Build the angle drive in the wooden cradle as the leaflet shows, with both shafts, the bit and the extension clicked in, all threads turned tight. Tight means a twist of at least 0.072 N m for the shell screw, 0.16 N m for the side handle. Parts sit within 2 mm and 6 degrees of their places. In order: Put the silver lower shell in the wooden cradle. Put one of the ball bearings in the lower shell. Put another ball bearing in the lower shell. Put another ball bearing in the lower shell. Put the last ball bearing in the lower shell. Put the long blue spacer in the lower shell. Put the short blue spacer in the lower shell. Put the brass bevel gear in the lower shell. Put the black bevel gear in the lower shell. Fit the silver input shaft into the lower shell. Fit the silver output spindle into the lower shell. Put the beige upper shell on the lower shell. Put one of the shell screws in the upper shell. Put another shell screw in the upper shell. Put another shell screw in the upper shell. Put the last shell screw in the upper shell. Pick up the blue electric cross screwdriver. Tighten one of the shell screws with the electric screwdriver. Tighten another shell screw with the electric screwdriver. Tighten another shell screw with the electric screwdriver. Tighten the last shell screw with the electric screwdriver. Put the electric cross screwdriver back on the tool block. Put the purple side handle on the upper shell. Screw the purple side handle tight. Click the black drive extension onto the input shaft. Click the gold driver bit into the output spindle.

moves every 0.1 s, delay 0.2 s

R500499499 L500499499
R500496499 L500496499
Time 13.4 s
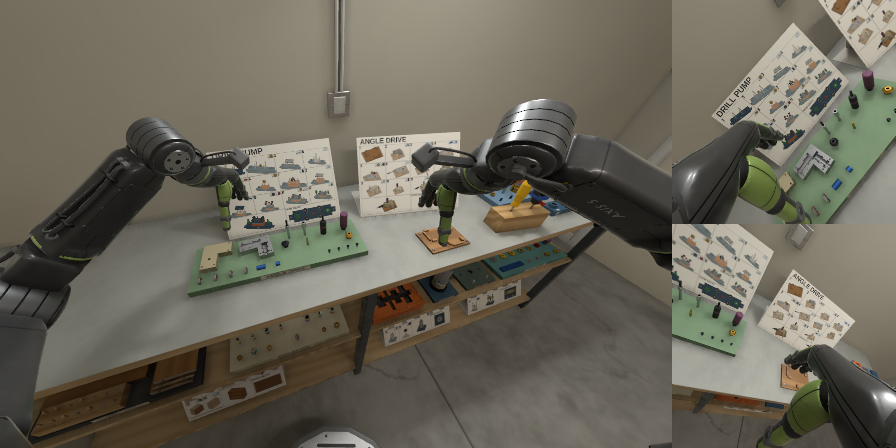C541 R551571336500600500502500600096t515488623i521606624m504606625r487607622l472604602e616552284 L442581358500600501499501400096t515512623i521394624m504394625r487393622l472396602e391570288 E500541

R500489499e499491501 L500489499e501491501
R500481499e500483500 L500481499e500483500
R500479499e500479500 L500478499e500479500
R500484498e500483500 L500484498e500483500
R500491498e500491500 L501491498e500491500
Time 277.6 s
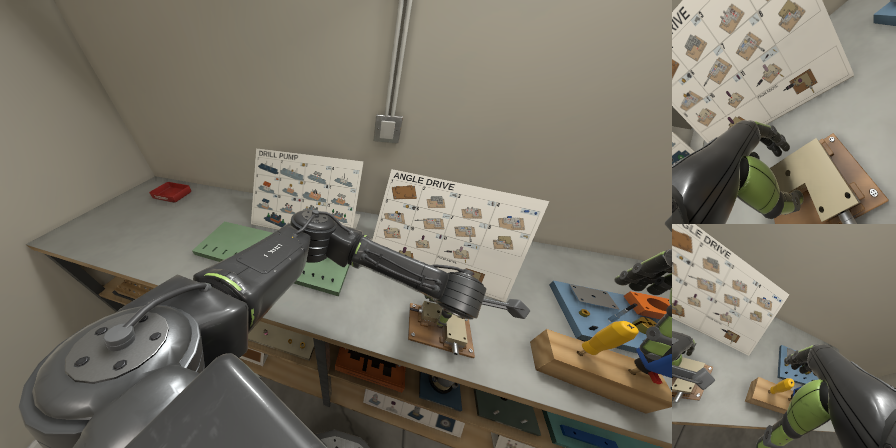C540 R604570288500600500559500581096t515488623i521606624m504606625r487607622l472604602e626551208 L569635325505600494469496405055t515489624i524419625m507418625r490459565l479460558e488579334 E536540

L499485499
L499491500
hold
hold
hold
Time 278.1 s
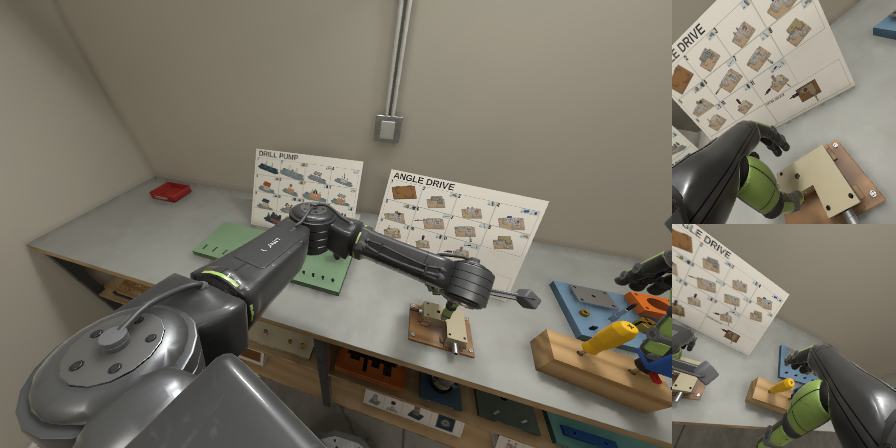C540 R604570288500600500559500581096t515488623i521606624m504606625r487607622l472604602e626551208 L569627325504600494469496405055t515488624i524419625m507418625r490460566l478461560e488574335 E536540

Lt500500501i499499501m499501500
Lt500505501i498493501m499512495
Lt500514501i495484501m498530479
Lt500520499i494480499m499534462
Lt500517498i494485497m501522459
Lt500510498m501508473
Lm501501489
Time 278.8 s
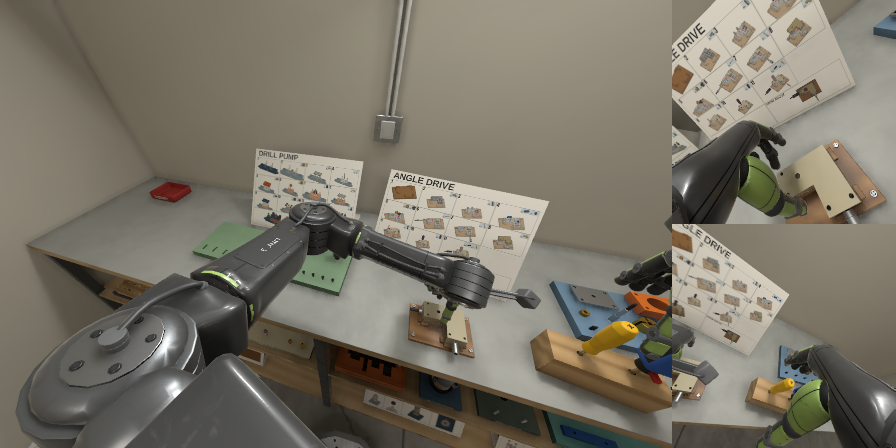C540 R604570288500600500559500581096t515488623i521606624m504606625r487607622l472604602e626551208 L569627325504600494469496405065t515506625i518399625m505453594r490460566l478461560e488574335 E536540

Lm500500496
Lm500500498
hold
L499499499
Le504485502
Le506470504
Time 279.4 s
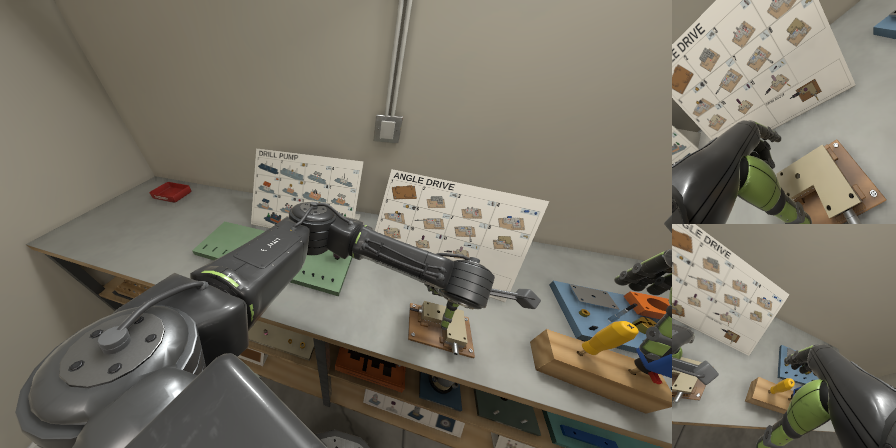C540 R604570288500600500559500581096t515488623i521606624m504606625r487607622l472604602e626551208 L569627324504600494469496405072t515512623i516395624m506456574r490460566l478461560e488574335 E536540

Le508462503
L499498500e510462500
Le510464498
L499498500500500499500e511465495
Le512462492
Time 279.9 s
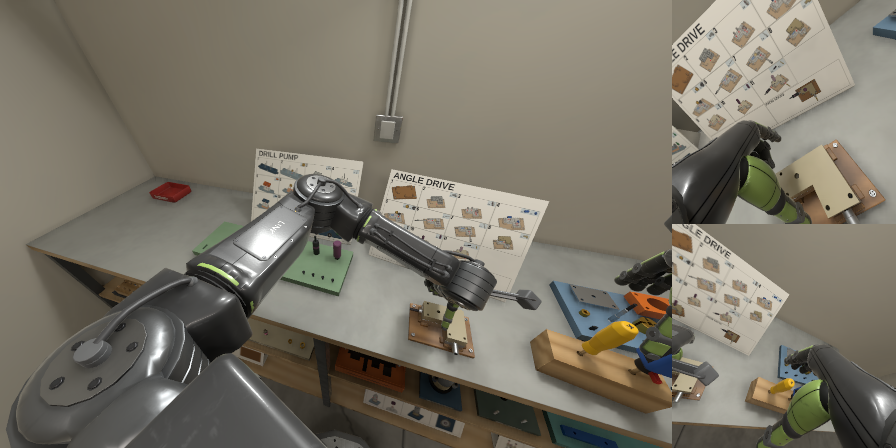C540 R604570288500600500559500581096t515488623i521606624m504606625r487607622l472604602e626551208 L569628324504600495469496405072t515512623i516395624m506456574r490460566l478461560e491560336 E536540

Le513467490
hold
Le504494497
hold
L499498500
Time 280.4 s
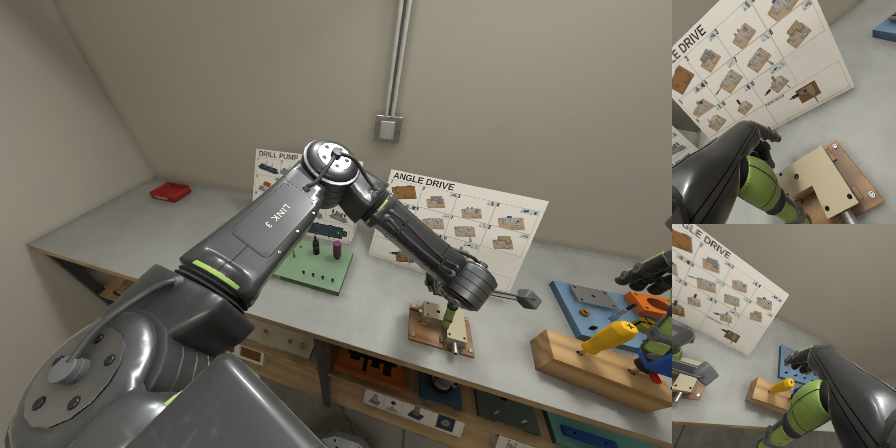C540 R604570288500600500559500581096t515488623i521606624m504606625r487607622l472604602e626551208 L569628324505600495469496405072t515512623i516395624m506456574r490460566l478461560e496544333 E536540

hold
hold
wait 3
L495495501t500497501i499506501e493502504
L489490504500499500500t500488501i499517498e486505508
L477490508500497500500i500516497
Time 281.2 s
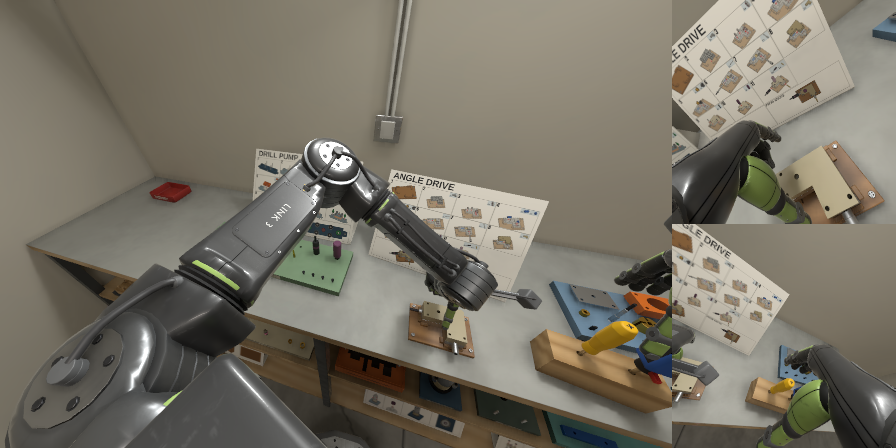C540 R604570288500600500559500581096t515488623i521606624m504606625r487607622l472604602e626551208 L569627324505600494469496405071t515512623i516395624m506456574r490460566l478461560e495543333 E536540

L466494512501495500500t500489500i500514488
L455499516502492500500t500491495i501513485
L446502519502489501500t500489488i501511488e462496512
L441504521503486501500t501488484i502510495e461497510
L439506521503484501500t501489487i501510499e461501508
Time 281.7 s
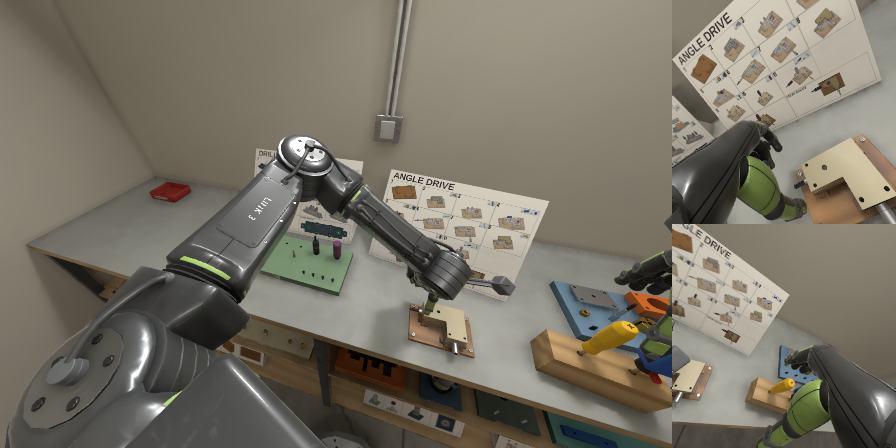C540 R604570288500600500559500581096t515488623i521606624m504606625r487607622l472604602e626551208 L555624330505600496476498403043t515496623i515420613m506456574r490460566l478461560e484543338 E536540

L439506521503483501500t501488493i501510500e461504506
L440506520503482502500t501490498i501505500e458512505
L439507521503481503500t501490500i500504500e455517503
L440507521503482503500t501493500i500502500e453516500
L440506521503483502500t500499500i500501500e452517495
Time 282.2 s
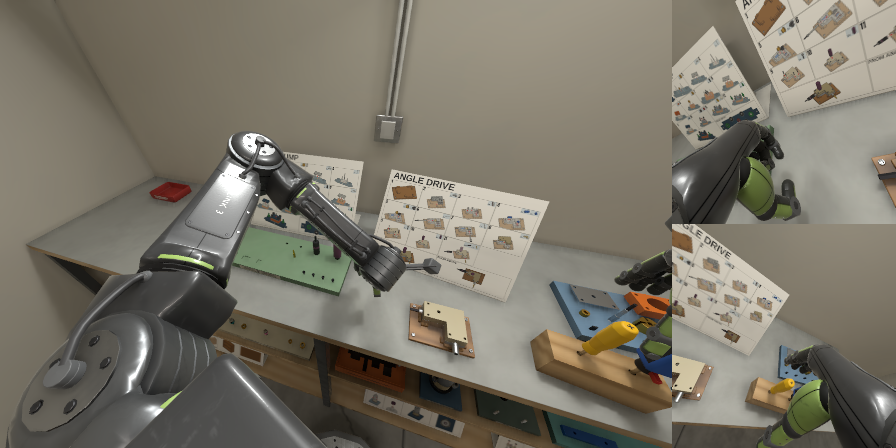C540 R604570288500600500559500581096t515488623i521606624m504606625r487607622l472604602e627551208 L521628343503600503509503400015t517476607i518435608m506457574r490460566l478461560e456546343 E536540

L440507521503484502500t500500498i501506497m500500499r500500499l501500499
L441508520503485503500t500500499i500501500m500500501r500499500l501500500
L444509519502488503500t500497499i500504499m500500499l500500499e453514486
L453512517502491502500t501491497i501507497m500500497r500500497l500500498e460516484
L462514514501494501500t500499501i500498501m500500501r500500501l500500501e469514485
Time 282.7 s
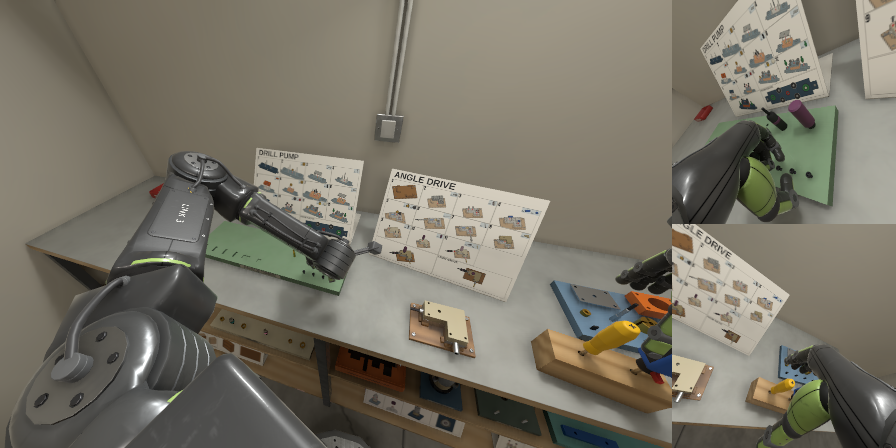C540 R604570288500600500559500581096t515488623i521606624m504606625r487607622l472604602e627551208 L493631353498600508535508407008t517471606i518439607m506457574r490460565l479461559e435551339 E536540

L477515508r500500501e483510491
L489511503501499500500i499495502l500500501e493507496
L496506500e501503500
Le502500501
L501499499
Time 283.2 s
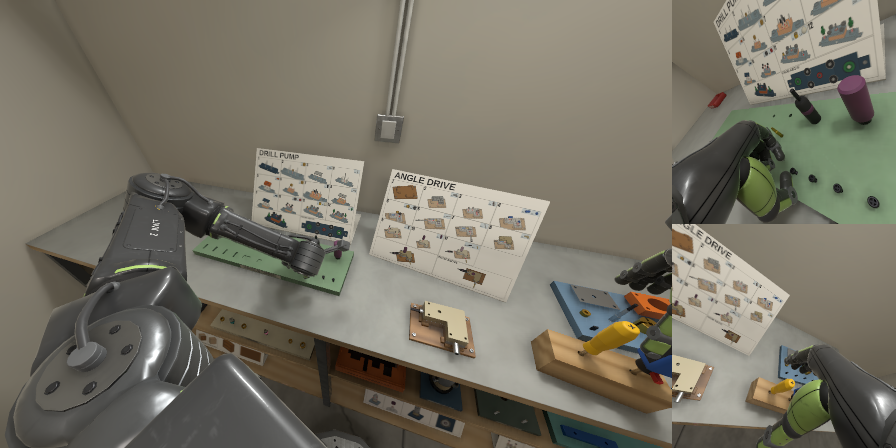C540 R604570288500600500559500581096t515488623i521606624m504606625r487607622l472604602e627551208 L476639360496600509544510411007t517469606i518437608m506457575r490460566l479461560e421558333 E536540

hold
hold
hold
hold
L501499498
hold
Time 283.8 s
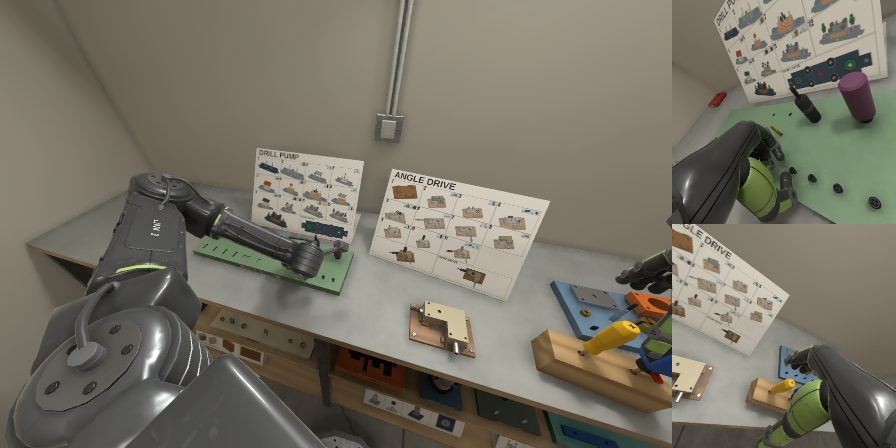C540 R604570288500600500559500581096t515488623i521606624m504606625r487607622l472604602e627551208 L476639360496599510544510411007t517469607i518437608m506457575r490460566l479461559e421558333 E536540

hold
hold
L501504500500500501500
L501509500
L501510499
L500509499
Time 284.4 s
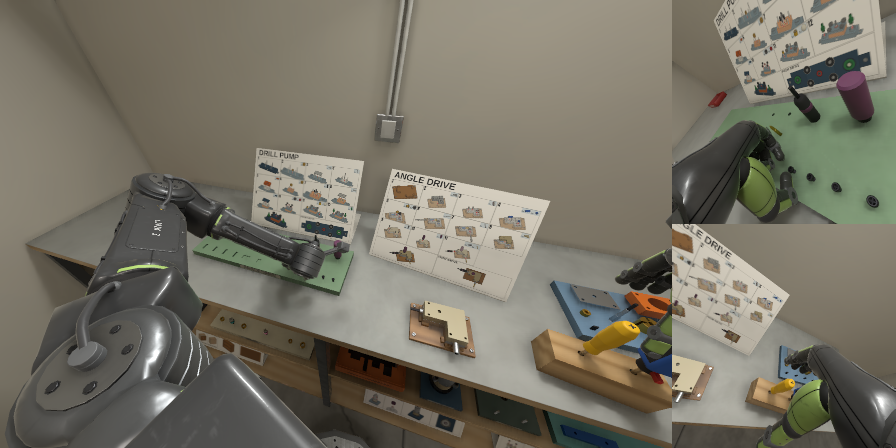C540 R604570288500600500559500581096t515488623i521606624m504606625r487607622l472604602e627551208 L476640360495599509544511411007t517469607i518437608m506457575r490460566l479461559e422558334 E536540

hold
hold
L499500499t500495500i500505500
hold
Li500505500
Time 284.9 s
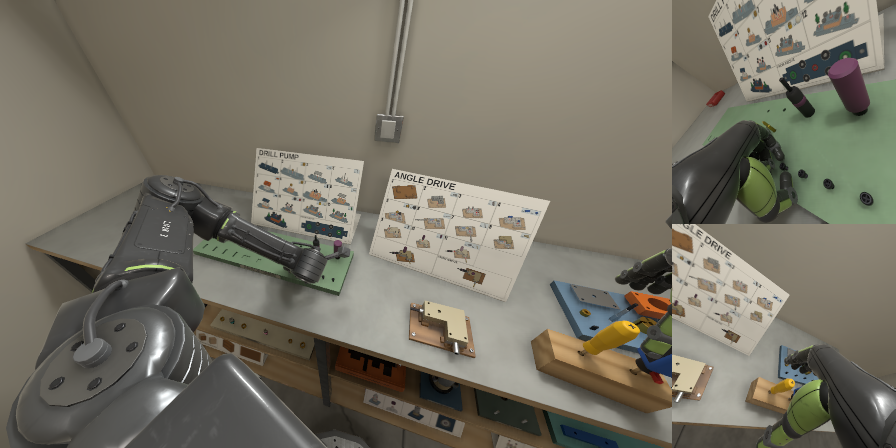C540 R604570288500600500559500581096t515488623i521606624m504606625r487607622l472604602e627551208 L476644360495599509544511411007t517469606i518437608m506457575r490460566l479461559e424560335 E536540

Li501505500
Li501505500
Lt500502500i500501499
Lt500500499i500502498m500500498r500500498l500500499
Lt501498498m500500497r500500497l500500497
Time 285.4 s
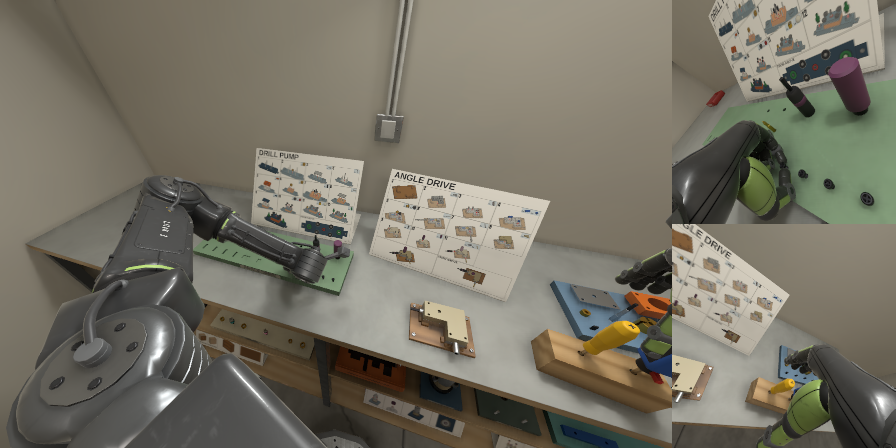C540 R604570288500600500559500581096t515488623i521606624m504606625r487607622l472604602e627551208 L476644360495599509544511411000t517465606i519444609m506457575r490460566l479461559e424560335 E536540

Lt501497499i501504499m500500497
Lt501497499m500500497r500500497l501499498
Lt500497499m500500497r500500497l501499498
Lt500497500i500503499m500500497l500499498
Lm500500497r500500497l500500498
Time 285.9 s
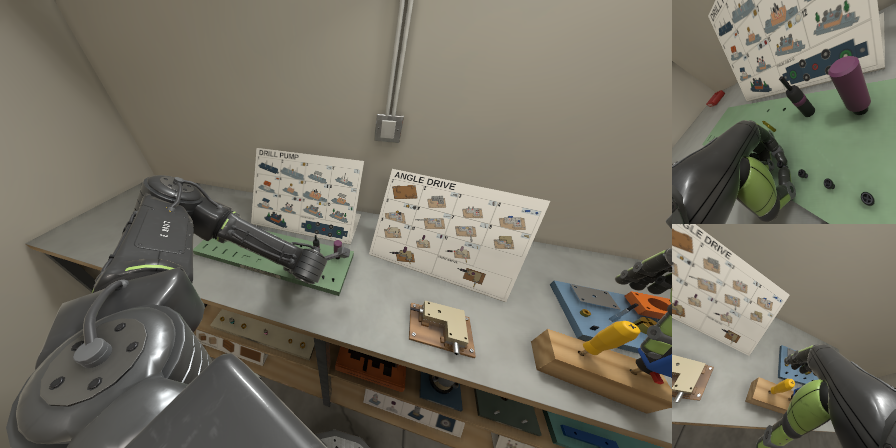C540 R604570288500600500559500581096t515488623i521606624m504606625r487607622l472604602e627551208 L476644360495599509544511411000t518463605i519447607m506457570r490460562l479460556e424560335 E536540

L500498499m500500497l500500498
L500495499t500497499i500503498m500500497r499499498l500499498
L500491499m500499498
L500489499
L501487499m500499499r500499499
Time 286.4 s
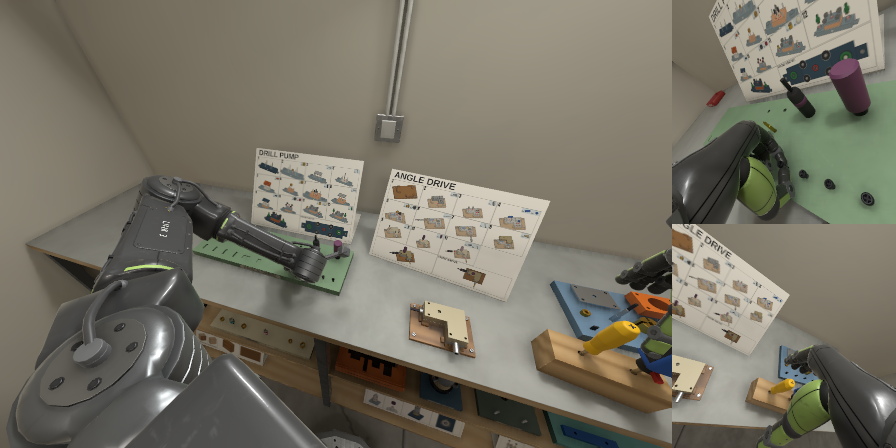C540 R604570288500600500559500581096t515488623i521606624m504606625r487607622l472604602e627551208 L476643360495599509544511411000t518462606i519447607m506457566r490459558l478459553e424560335 E536540

L507484497500501501500t500498499i500502499
L515481494500503501500t500499500i500502500m500500501r500500501l500501501
L530483490500508500500m500501502r500500502
L544487485500513500500m500501503l501501502
L553491481500517500500t501498499e540495516
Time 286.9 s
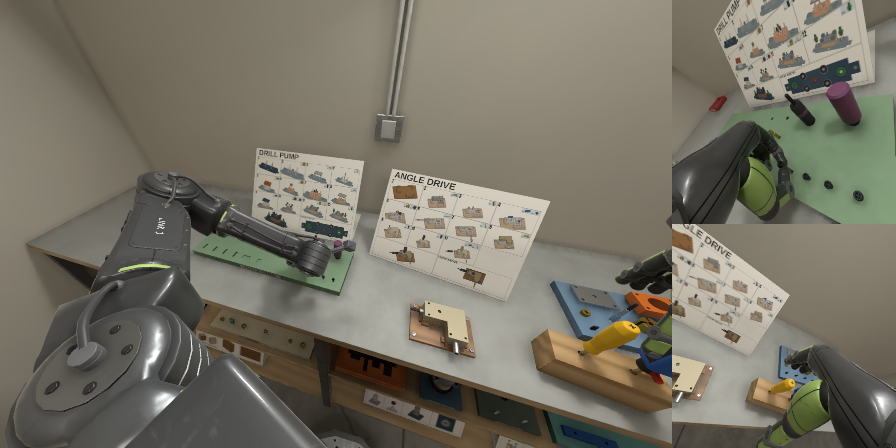C540 R604570288500600500559500581096t515488623i521606624m504606625r487607622l472604602e627551208 L481635358495599510541511409000t517463606i519447608m506456565r490458558l478459553e424558335 E536540

L557492480500521500500
L560493479500525499500
L561494479499527499500e539497508
L559494480499528499500e538495505
L559493480500528499500e538494503
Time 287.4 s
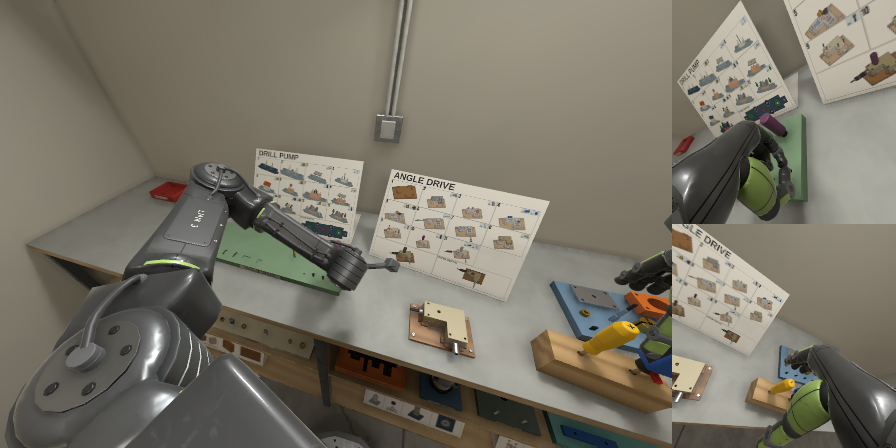C540 R604570288500600500559500581096t515488623i521606624m504606625r487607622l472604602e627551208 L510632348499599511504511401000t518463606i519447608m506457567r490458560l479460555e443557342 E536540

L559494480500527499500t500497499i501503498e535496502
L559494480500526499500i501504498e537497499
L558495480499524499500m500499499l500500499e538496497
L556497481499520499500t500496498m500499498r500500499e539498495
L549500484500514499500r500500498l500499498
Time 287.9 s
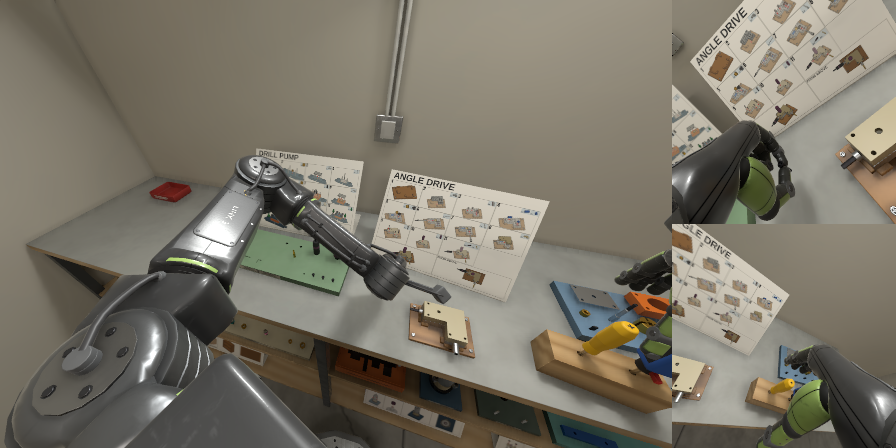C540 R604570288500600500559500581096t515488623i521606624m504606625r487607622l472604602e627551208 L542629337504599510456510411000t518462606i519448608m506457567r490458560l479460554e464554343 E536540

L537506487500509499500m500500498
L523510492500505499500r500499499
L511511496
L503507499
hold
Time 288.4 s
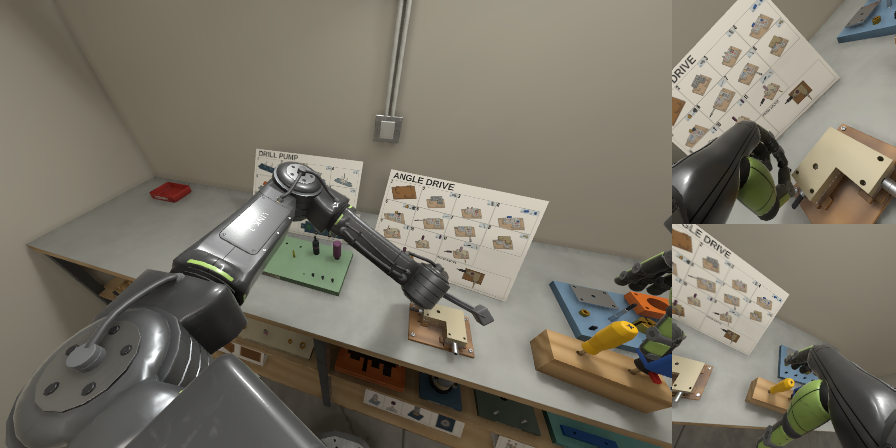C540 R604570288500600500559500581096t515488623i521606624m504606625r487607622l472604602e626551208 L563632330506600508439510421000t517462606i519448608m506456565r490458558l478459552e480556340 E536540

hold
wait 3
L498499500
L497499501
hold
hold
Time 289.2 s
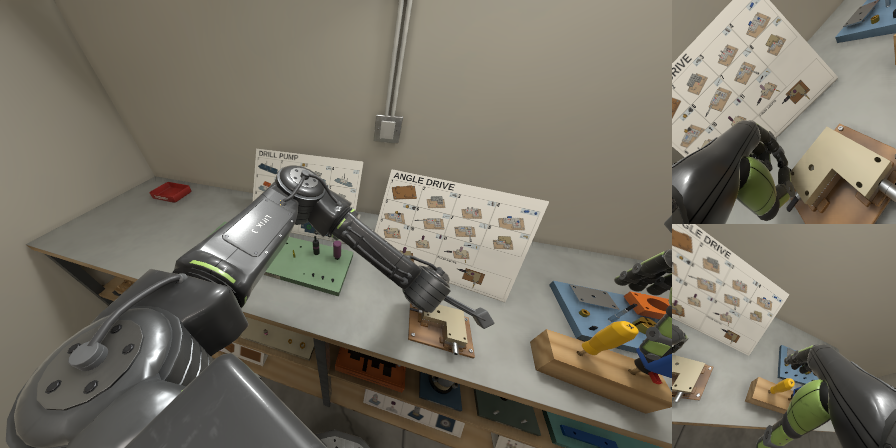C540 R604570288500600500559500581096t515488623i521606624m504606625r487607622l472604602e626551208 L563634330506599508439510421000t517462606i519448608m506456564r490458558l478459552e482558340 E536540

hold
L498502499497500496500
L498504498495500493500
L497504499496500494500
L498502501
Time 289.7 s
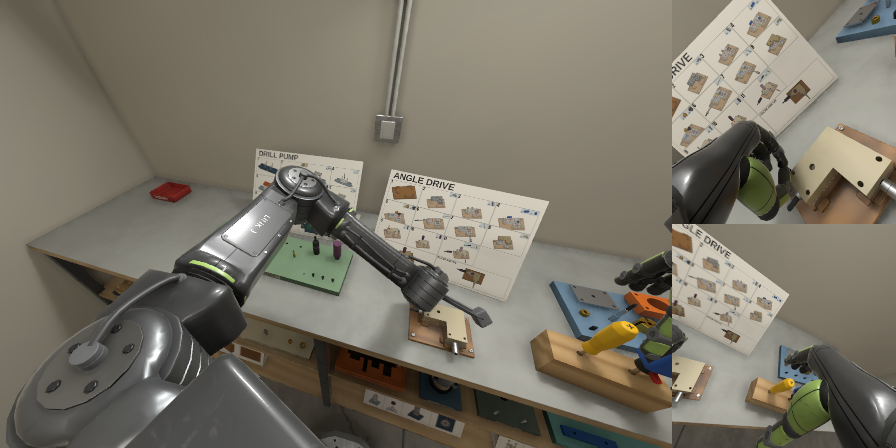C540 R604570288500600500559500581096t515488623i521606624m504606625r487607622l472604602e626551208 L563634331508599507439510421000t517462606i519448608m506456564r490458558l478459552e480558340 E536540

L499502501e501498500
L500502501e504498499
L500501500e503501499
L499502500
hold
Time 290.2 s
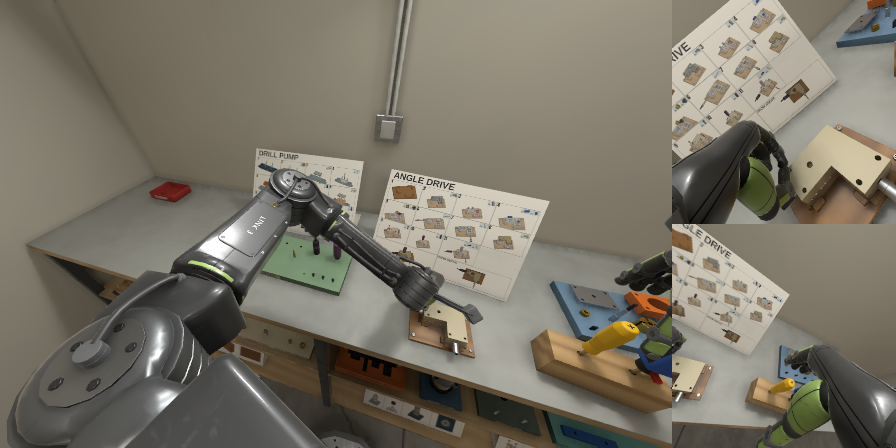C540 R604570288500600500559500581096t515488623i521606624m504606625r487607622l472604602e627551208 L563636331513599503440510421000t517462606i519448608m506456564r490458558l478459552e478560341 E536540

hold
hold
L499500499
L499501499t501497499i500503499
Lt500499500i500501500
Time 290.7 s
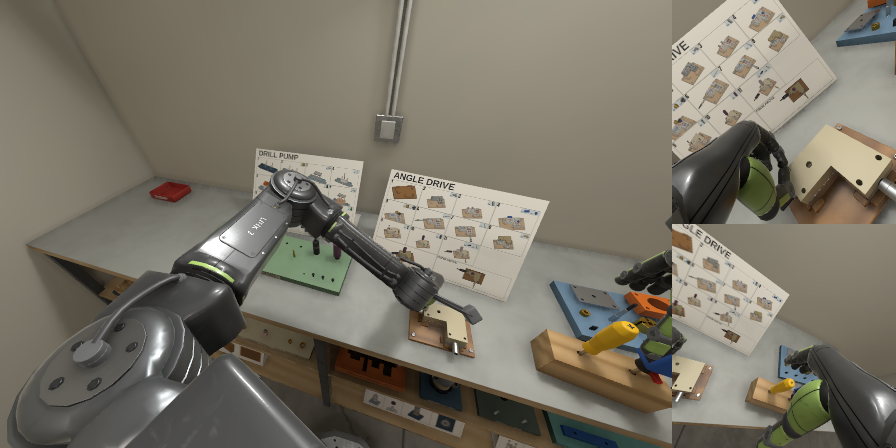C540 R604570288500600500559500581096t515488623i521606624m504606625r487607622l472604602e627551208 L563637331513599503440510421000t517462606i519448608m506456564r490458558l478459552e478560341 E536540

Lt500501500i500499500
Lt500503500i500497500
Lt500505500i500495499
Lt500507500i499491499m500501504r500502503l500502502
Lt500503500m500500506r500501504l500501504
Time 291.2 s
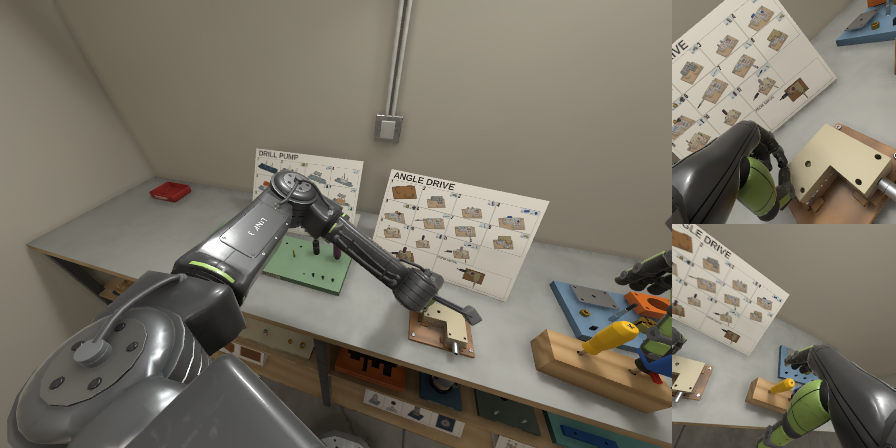C540 R604570288500600500559500581096t515488623i521606624m504606625r487607622l472604602e626551208 L563637331513599503440510421000t517465606i519445608m506456564r490458558l478459552e478561341 E536540

Li499496500m500501507r500500504
Lm500500505r500500503l500500503
Lm500500503
Lm500500502r500500502l500500502
Lr500500502
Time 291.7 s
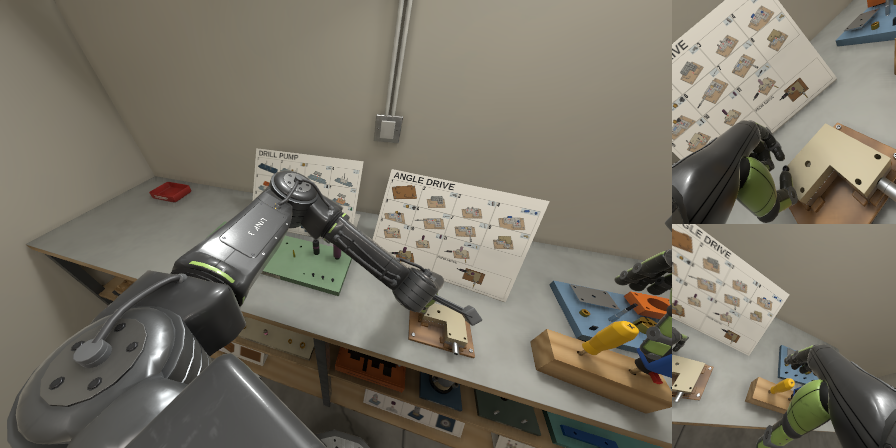C540 R604570288500600500559500581096t515488623i521606624m504606625r487607622l472604602e626551208 L563637331513599503440510421006t517468606i518437608m506457572r490459563l478460557e478561341 E536540

hold
L498498500r500501501l501501501
L498494500r500501501
L498489500t500501500
L492485502500498500500
L482484505500496500500
L470488509501492501500e478490505
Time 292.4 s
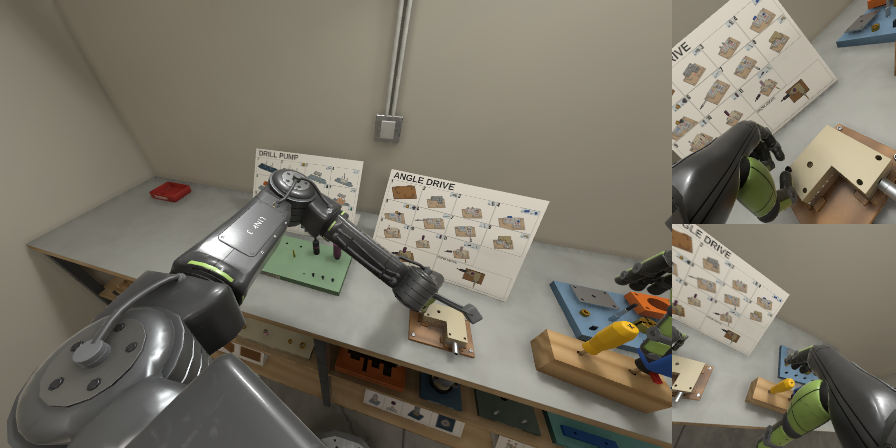C540 R604570288500600500559500581096t515488623i521606624m504606625r487607622l472604602e626551208 L563635331513599503440510421006t517469606i518437608m507457574r490460566l479461559e477560341 E536540

L459493513501488501500e474494504
L451497515501482501500e470497504
L445500517501478502500e470501502
L444500517501475502500e470503501
L444501517500473502500e471502500
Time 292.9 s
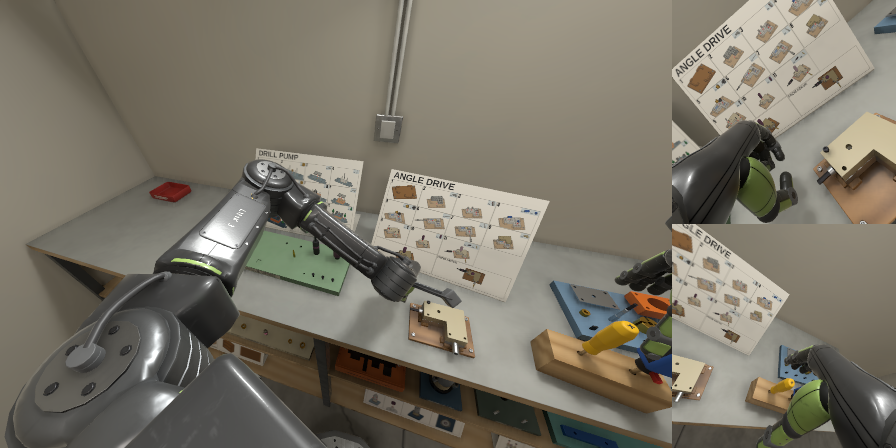C540 R604570288500600500559500581096t515488623i521606624m504606625r487607622l472604602e627551208 L543630337511599507460511409007t517469606i518437608m507457574r490460566l479461559e462556343 E536540

L443502517500471503500e473502499
L443501518500471503500e473503497
L444502517500472503500e471504496
L444503517500474503500e469501495
L446503517500477503500
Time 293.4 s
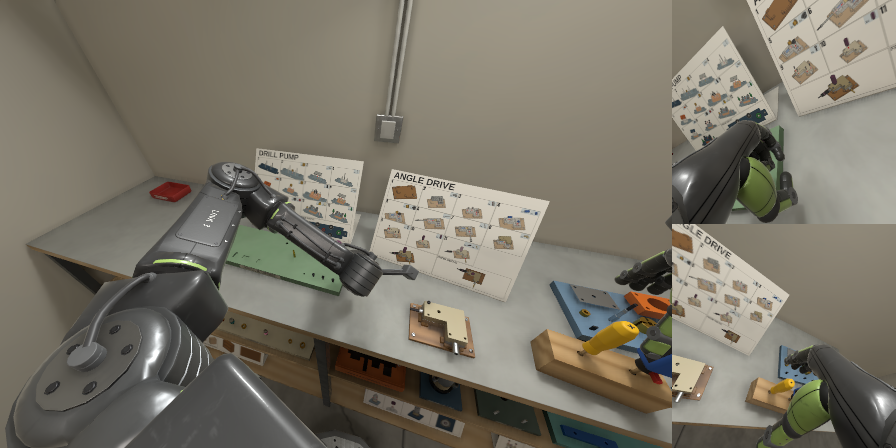C540 R604570288500600500559500581096t515488623i521606624m504606625r487607622l472604602e627551208 L513631348503599511508510401007t517469606i518437608m507457574r490460566l479461559e445558342 E536540

L449504516499480502500
L457507514499486501500
L467511510500491501500
L480513506
L490511502
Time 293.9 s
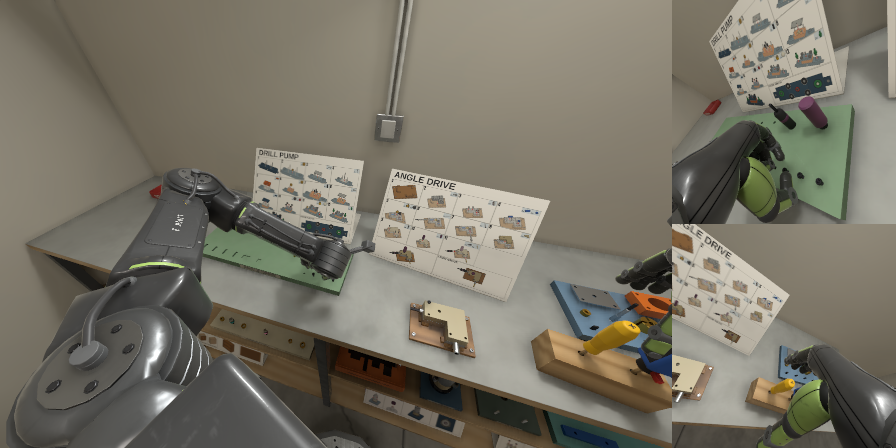C540 R604569288500600500559500581096t515488623i521606624m504606625r487607622l472604602e627551208 L489633356497600509540510409007t517469606i518437608m507457574r490460566l479461559e431558338 E536540

L497506500
hold
hold
hold
hold
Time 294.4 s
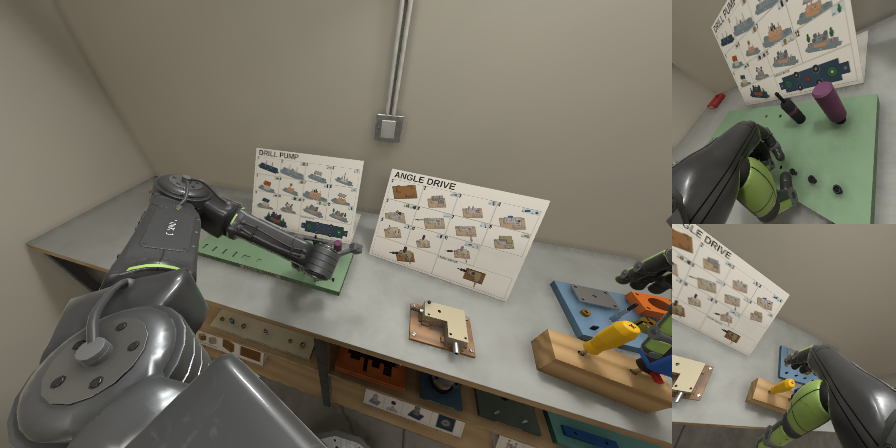C540 R604570288500600500559500581096t515488623i521606624m504606625r487607622l472604602e627551208 L483638358496599509543510411007t517469606i518437608m507457574r490460566l479461559e428560337 E536540

hold
L501499499e505496502
Le505496502
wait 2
L500498499
L500499499
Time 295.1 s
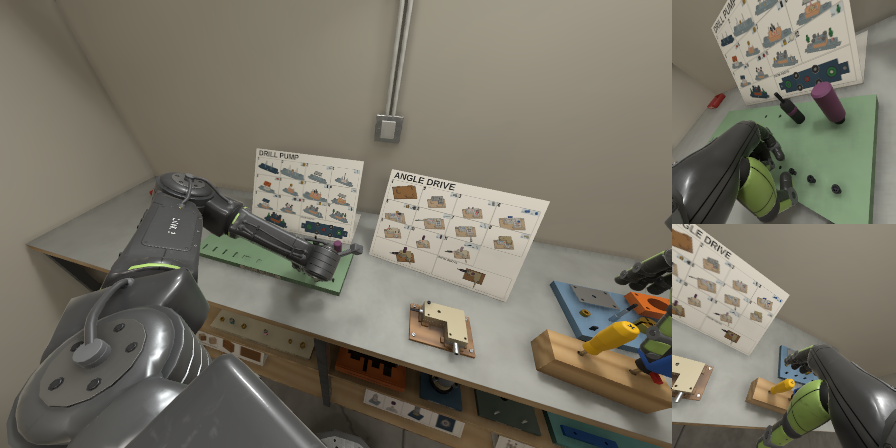C540 R604570288500600500559500581096t515488623i521606624m504606625r487607622l472604602e627551208 L484639357496599509543510411007t517469606i518437608m507457574r490460566l479461559e429559337 E536540

L500502499
L499506499501500501500
L499508499
L499509499
L499508499
L500506499
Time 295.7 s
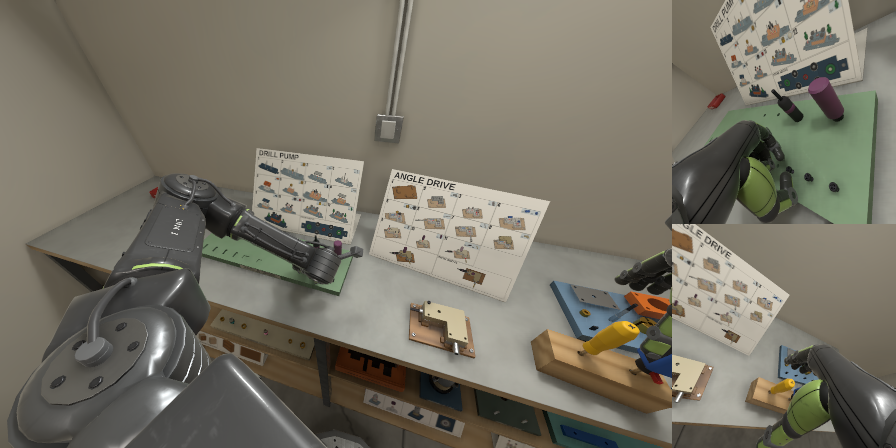C540 R604570288500600500559500581096t515488623i521606624m504606625r487607622l472604602e627551208 L484641357495599510543511411007t517469606i518437608m507457574r490460566l479461559e430560338 E536540

L500503499
L500501499
hold
Lt500496500i500505500
hold
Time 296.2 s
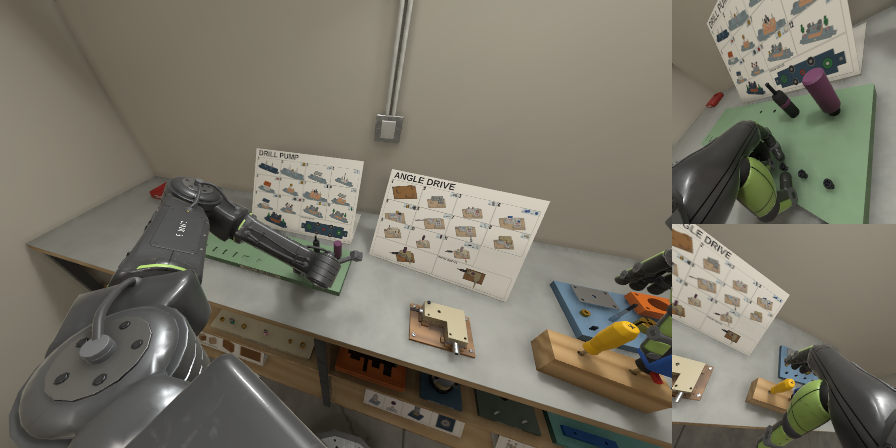C540 R604570288500600500559500581096t515488623i521606624m504606625r487607622l472604602e627551208 L484644357495599510543511411007t517469606i518437608m507457574r490460566l479461559e431562338 E536540

Li500505500
Lt500498500i500505500
Lt500498501i501505500
Lt500502500i500501499
Lt501500499i501502498m500499499r500500499l500500499
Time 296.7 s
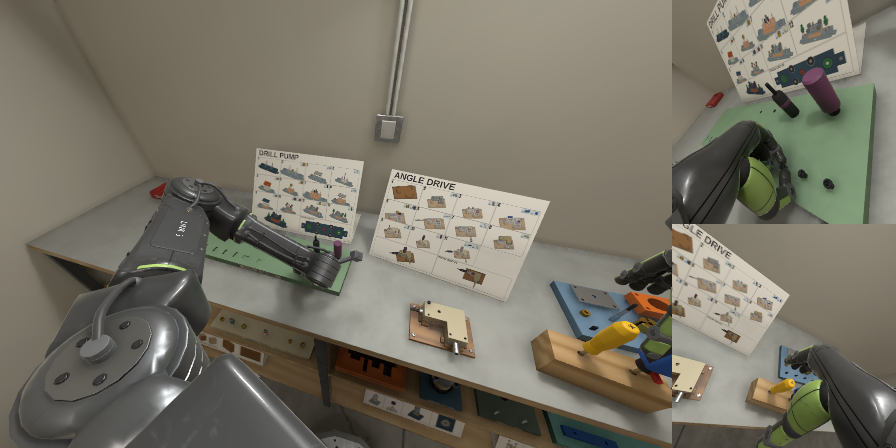C540 R604570288500600500559500581096t515488623i521606624m504606625r487607622l472604602e627551208 L484644357495599510543511411000t517465606i518444609m507457574r490460566l479461559e431562338 E536540

Lt501498498i501503497m500500497r500500497l500500497
Lt501496498m500500497l501500497
Lt500496499i500503499m500500497r500500497
Lm500500497r500500497l501499498
Li500503499m500500497l500500498
